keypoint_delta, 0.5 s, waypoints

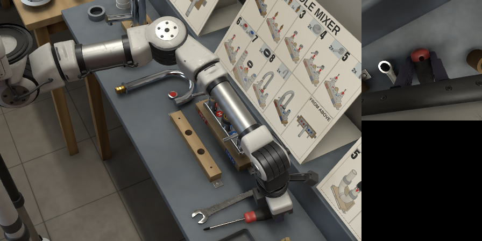R 230 1090 622, 20 98 5, 25 0 -97, 33. Base. Camera 1108, 0 77 64, 100 0 0

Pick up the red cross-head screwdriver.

R465424491627430503611430565 B500500500
